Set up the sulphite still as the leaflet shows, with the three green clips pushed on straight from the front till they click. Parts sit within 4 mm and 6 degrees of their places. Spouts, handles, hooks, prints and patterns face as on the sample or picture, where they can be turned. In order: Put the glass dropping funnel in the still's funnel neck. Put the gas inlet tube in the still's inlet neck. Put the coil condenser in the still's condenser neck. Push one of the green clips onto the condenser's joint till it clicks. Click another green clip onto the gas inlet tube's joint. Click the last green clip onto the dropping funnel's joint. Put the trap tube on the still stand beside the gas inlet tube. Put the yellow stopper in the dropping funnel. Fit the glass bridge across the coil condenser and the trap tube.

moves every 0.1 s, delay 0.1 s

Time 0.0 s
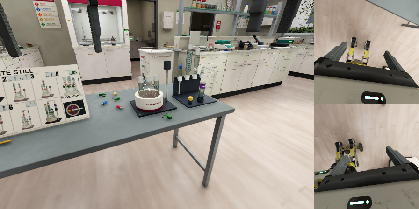C526 R558498330500600500586500550110e588477274 L459507314500600500586500550110e447480249 E470526

hold
R500498500 L500498500
R500493500e500493500 L500493500e500493500
R500487500e501486500 L500487500e499485499
R500481500e500481500 L500481500e499480500
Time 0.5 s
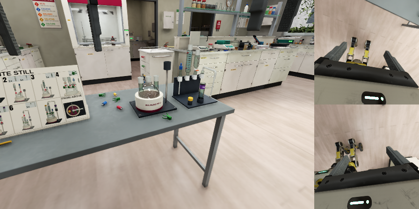C526 R558498330500600500586500550110e588477274 L459507314500600500586500550110e447481249 E470526

R500476500e498479500 L500476500e502481502
R500475500e497478500 L500475500e503482503
R500478500e499479500 L500478500e501481502
R500479500e500480501 L500479500e501481501
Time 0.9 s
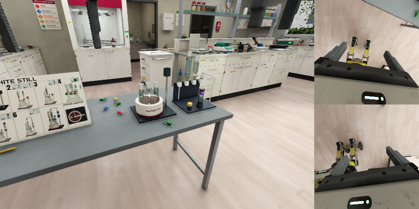C526 R558496330500600500586500550110e587477274 L459505314500600500586500550110e448481250 E470526

R500481500e501480500 L500480500e500480500
R500481500e501480500 L500481500e500480500
R500480500e500480500 L500481500e500480500
R500480500e500480500 L500480500e500480500
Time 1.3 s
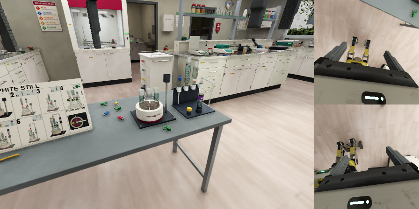C526 R558496330500600500586500550110e587477274 L459505314500600500586500550110e448481250 E470526

R500481500e501480500 L500481500e500480500
R500481500e501480500 L500481500e500480500
R500481500e501480500 L500481500e500480500
R500480500e500480500 L500480500e500480500
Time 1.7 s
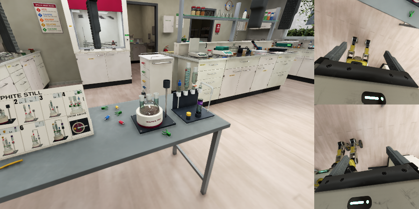C526 R557496330500600500586500550110e587477274 L459505314500600500586500550110e448481250 E470526

R500481500e501480500 L500481500e499480500
R500486500e503482499 L500485500e497478497
R500492500e504488499 L500492500e497483497
hold
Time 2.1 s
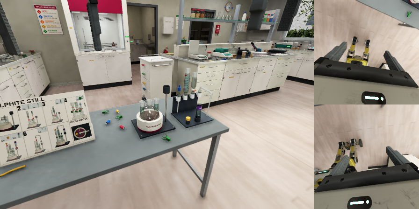C526 R558498330500600500586500550110e588477274 L459507314500600500586500550110e447480249 E470526

hold
hold
L500499500
hold
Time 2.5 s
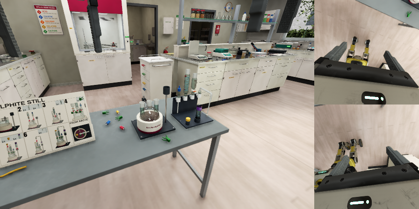C526 R558498330500600500586500550110e588477274 L459507314500600500586500550110e447480249 E470526

B500500499
B501500494
B502500486
B504500477
R501500500 B505500469
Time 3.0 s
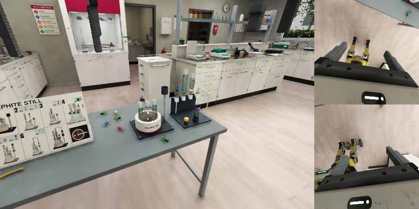C526 R557498330500600500586500550110e588477274 L459507314500600500586500550110e447480250 E470526

L501500501 B506500462
R501500500 B507500455
B508499448
B509499442
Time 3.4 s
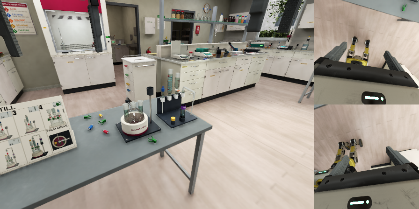C526 R558498330500600500586500550110e589477273 L459507314500600500586500550110e448481251 E470526

R501500500 B510499437
B511500432
B511500428
B512499425
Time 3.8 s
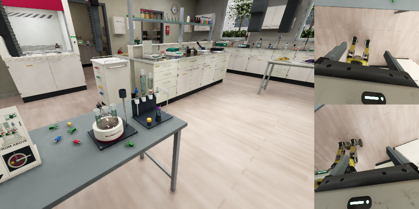C526 R558498330500600500586500550110e589478272 L459507314500600500586500550110e448481251 E470526

L501500500 B512499422
B513499419
B513499418
B513499418
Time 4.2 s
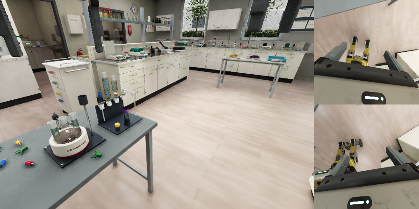C526 R558498330500600500586500550110e590478272 L459507314500600500586500550110e448481252 E470526

B512499418
B512499419
B512499422
B512499425
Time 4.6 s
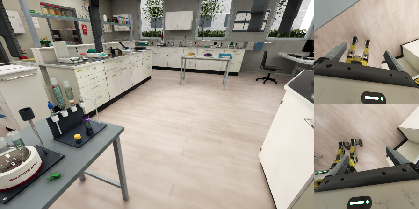C526 R558498330500600500586500550110e589478272 L459507314500600500586500550110e448481251 E470526

B512499428
B511499431
B510500436
B509500442
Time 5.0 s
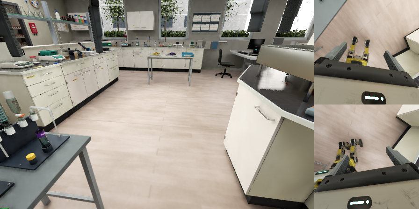C526 R558498330500600500586500550110e589478272 L459507314500600500586500550110e447481251 E470526

B508500448
L499500500 B507499455
B506500462
B505500469
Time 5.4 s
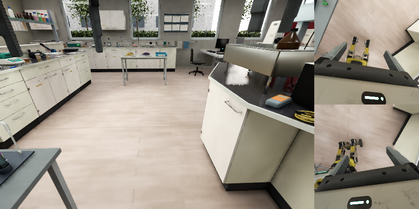C526 R558498330500600500586500550110e589478273 L459507314500600500586500550110e447481250 E470526

R499500500 B504500477
R499500500 B502500485
R499500501 L499500499 B501500493
B503500502
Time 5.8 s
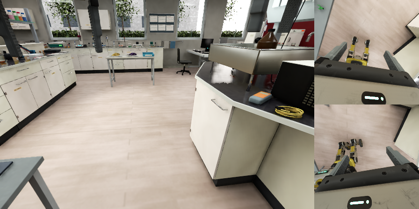C526 R558498330500600500586500550110e588477274 L459507314500600500586500550110e447480249 E470526

B510500511
B520500521
R498501502 B530501530
B539501539
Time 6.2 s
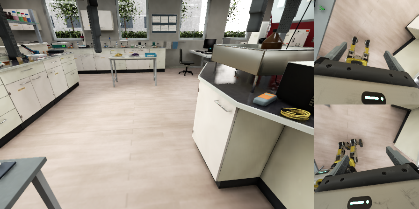C526 R558498330500600500586500550110e586477277 L459507314500600500586500550110e445480250 E470526

L498500501 B546502547
B552503554
R498500501 B558503560
B563503565
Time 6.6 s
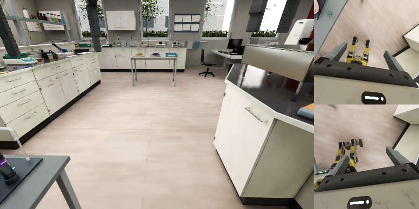C526 R557498330500600500586500550110e584477279 L458507314500600500586500550110e444480250 E470526

B566504568
L499501500 B567505570
B567505571
B567505570
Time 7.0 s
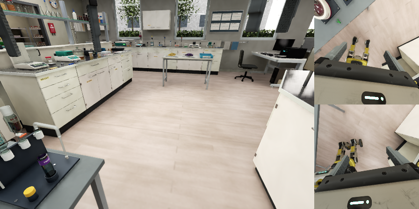C526 R557498330500600500586500550110e584477280 L458507314500600500586500550110e443480250 E470526

B565504567
B562503564
B557503559
B551503553
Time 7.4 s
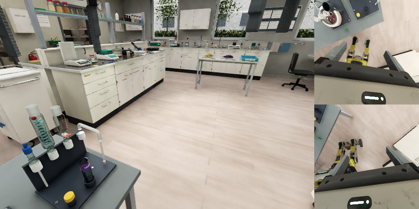C526 R557498330500600500586500550110e585477278 L458507314500600500586500550110e444480250 E470526

B544502546
B536501538
R502500499 B528501529
B519501520
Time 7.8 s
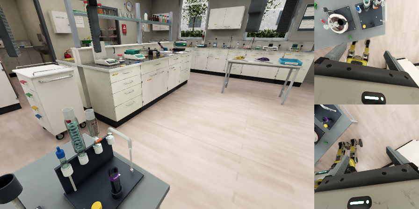C526 R557498330500600500586500550110e587477276 L458507314500600500586500550110e446480249 E470526

L501499499 B509500510
R502499498 L502499499
hold
R501500499
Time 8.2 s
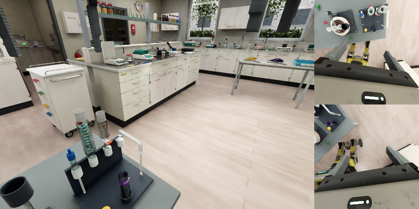C526 R558498330500600500586500550110e588477274 L459507314500600500586500550110e447480249 E470526

hold
hold
hold
hold
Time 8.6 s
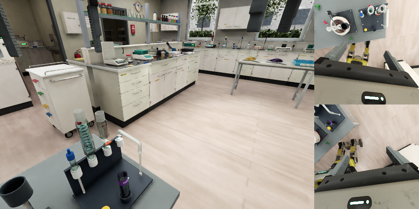C526 R558498330500600500586500550110e588477274 L459507314500600500586500550110e447480249 E470526

E510504
E536515
E569528
E598540
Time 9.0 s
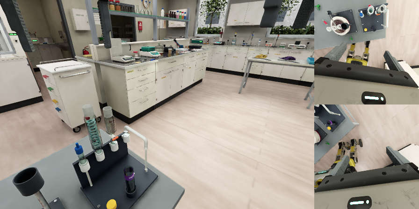C529 R570497322500600500592500539110e593476263 L470506319500600500592500539110e450479256 E477529

E613546
E609545
E585535
E551521
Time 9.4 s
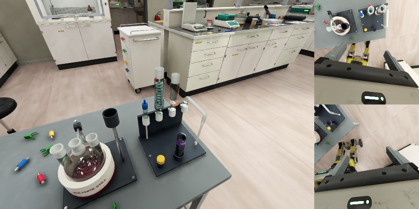C540 R605493283500600500600500494110e600472220 L514501324500600500600500494110e468475277 E503540

hold
hold
hold
hold
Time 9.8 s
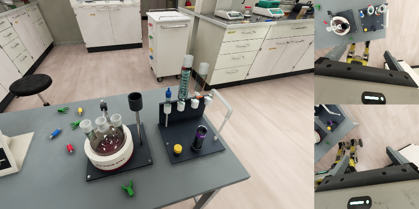C542 R609492275500600500599500486110e599471212 L522501323500600500599500486110e472474279 E508542

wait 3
L501501501
L501503502499498498500
L502506503497496497500
L503509505496494496500
L505512507495493494500
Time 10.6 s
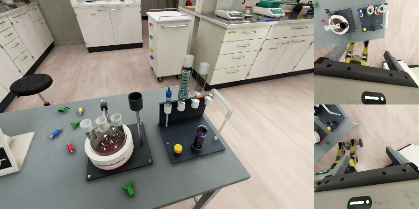C542 R609492275500600500599500486110e599471212 L522503324503600497599497490110e471475282 E508542

L506514508494491493500e490508515
L506517510492488492500e489511519
L507519511490486491500e488513520
L508521511488484490500e487515521
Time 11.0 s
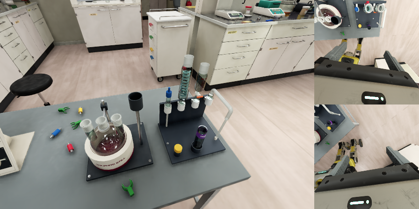C542 R609492275500600500599500486110e599471212 L525509328515598488599485507110e466480289 E508542

L508522512486482490500e485517522
L508523512484480490500e483520523
L509524513482478489500e481524523
L508525514480476489500e479527524
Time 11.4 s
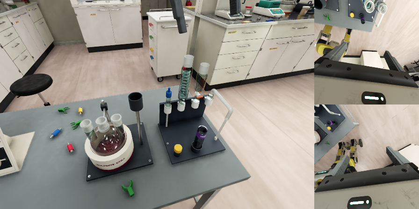C542 R609492275500600500599500486110e599471212 L529519333535590474589476539110e459489299 E508542

L507524516477474490500e478530523
L505524517473472491500e477534521
L503524519470470491500e474537519
L500524521468469492500e472540516
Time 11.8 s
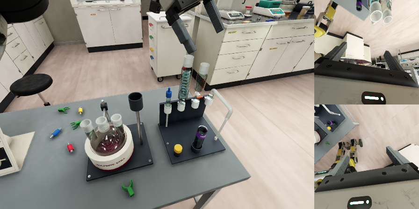C542 R609492275500600500599500486110e599471212 L531530340561571463562488578110e449504308 E508542

L496524524465468492500e470542513
L492525527462468493500e469545508
L486526530460468493500e469545505
L480528532458467493500e465547500
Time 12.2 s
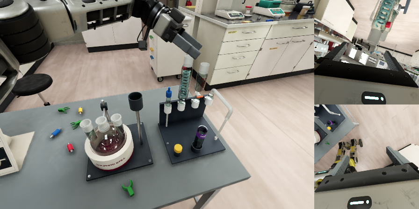C542 R609492275500600500599500486110e599471212 L529541351585542468519532593110e436523312 E508542

L473531534456467493500e465548495
L465534535454468492500e465546490
L458537535453468491500e465542486
L451541534452469490500e465541480
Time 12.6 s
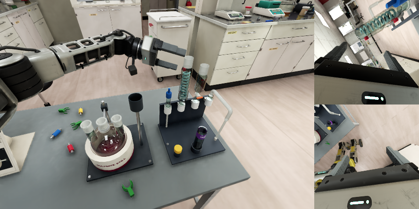C542 R609492275500600500599500486110e599471212 L516555367598518495488584552110e421543308 E508542

L443543533453468489500e465537475
L433549531453467488500e464532471
L421553535452462486500e465523470
L413552543454457484500e472512475
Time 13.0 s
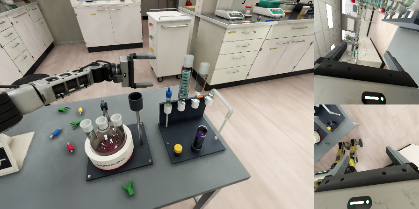C542 R609492275500600500599500486110e599471212 L489575381593511535497597477110e405556296 E508542

L415542550461454483500e484503486
L422531551467454483500e494496497
L427522547472455482500
L428517539477456482500
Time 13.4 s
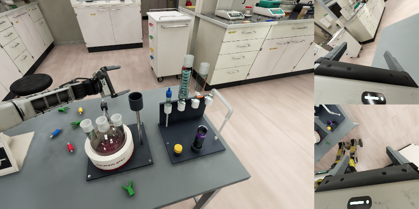C542 R609492275500600500599500486110e599471212 L452592402557524579550566444110e401556293 E508542

L429516529480457482500
L430517518482457481500
L432517508484458482500e506494508
L436516499486459483500e506492507
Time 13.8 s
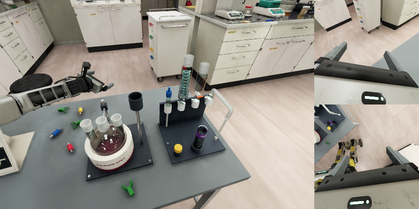C542 R609492275500600500599500486110e599471212 L421600412508540591592531477110e403553296 E508542

L441514491488460484500e505492507
L446513484490461485500e505493506
L452512479492463487500e505494505
L458510476493466488500e504494504
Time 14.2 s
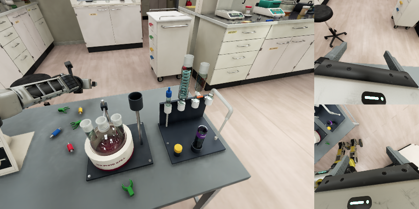C542 R609492275500600500599500486110e599471212 L395607407469558576594508532110e405550298 E508542

L465508474494468489500e504494505
L470506472494470491500e504494505
L476504473495473493500e504495504
L481504474496475494500e504496503
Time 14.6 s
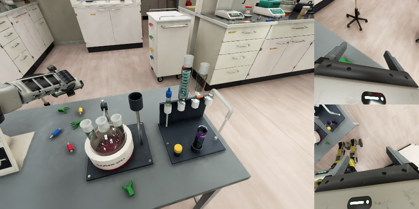C542 R609492275500600500599500486110e599471212 L380610395449570550570500572110e406548300 E508542

L485503476496478494500e504496504
L489501479497481495500
L492500481498484497500
L494500484498487497500
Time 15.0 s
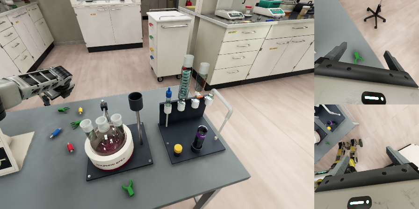C542 R609492275500600500599500486110e599471212 L374611385442576529544499590110e407547301 E508542

L495500488498490498500
L497499492499493499500
L499500495499496499500
hold
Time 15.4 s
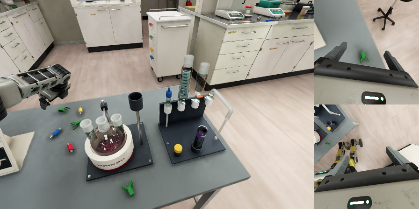C542 R609492275500600500599500486110e599471212 L373611380441579519531500595110e407547301 E508542

L500500500500499500500
hold
L500500500
L500500500500501500460
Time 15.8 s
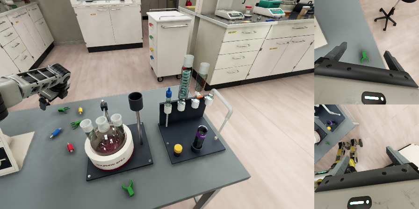C542 R609492275500600500599500486110e599471212 L372611380441579518529500596110e408547301 E508542

L499504499500501500460
L499510499500501500460
L498517499500502500466
L499522500
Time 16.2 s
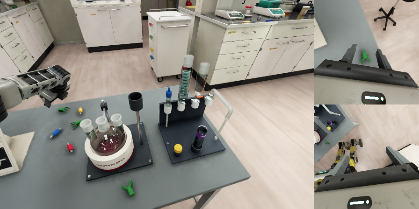C542 R609492275500600500599500486110e599471212 L372614380442579519531500595043e408549301 E508542

L499521500500502500500
L500519500
L499516500
L500514500
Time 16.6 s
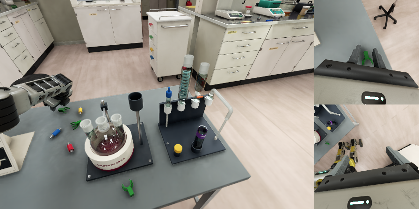C542 R609492275500600500599500486110e599471212 L372623380442579520533500594036e413554302 E508542

L500508500
hold
L500500500
hold
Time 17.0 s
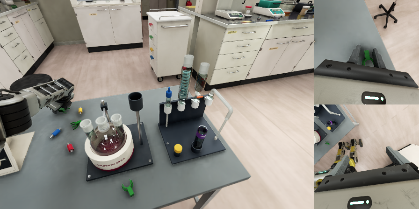C542 R609492275500600500599500486110e599471212 L372626380442579520533500594036e415556303 E508542

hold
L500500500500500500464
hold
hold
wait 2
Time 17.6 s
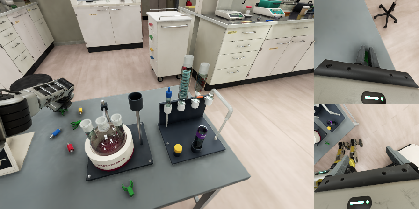C542 R609492275500600500599500486110e599471212 L372626380442579520533500594012e415556303 E508542

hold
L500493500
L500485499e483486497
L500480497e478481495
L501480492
